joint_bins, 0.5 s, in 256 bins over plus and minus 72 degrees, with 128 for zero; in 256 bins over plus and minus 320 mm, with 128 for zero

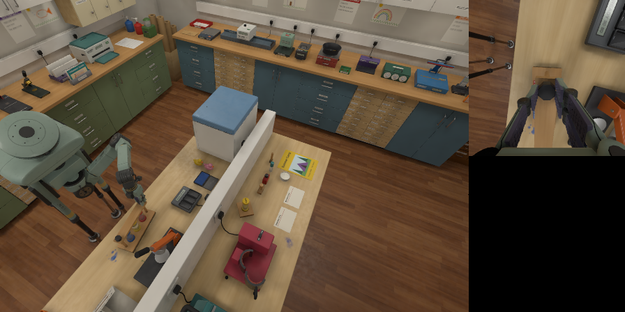R joints -76 117 67 107 57 101 -145, 621 95 167, 0 0 -100, 97 26 0, 29. Torso joints 589. Base. Camera 1416 -236 1384, -30 56 -77, 88 48 1

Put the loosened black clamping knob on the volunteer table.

134 125 122 125 130 136 129 47 129 128 128 128
